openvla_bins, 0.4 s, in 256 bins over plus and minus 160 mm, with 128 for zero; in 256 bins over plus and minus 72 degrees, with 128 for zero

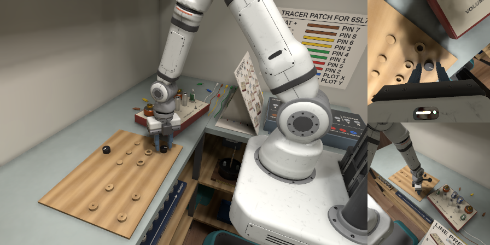R -75 86 816, -5 85 52, 92 -15 35, 37. Base. Camera 537, 6 -85 -52

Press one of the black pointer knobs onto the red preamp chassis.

128 134 131 128 128 128 86 128 128 128
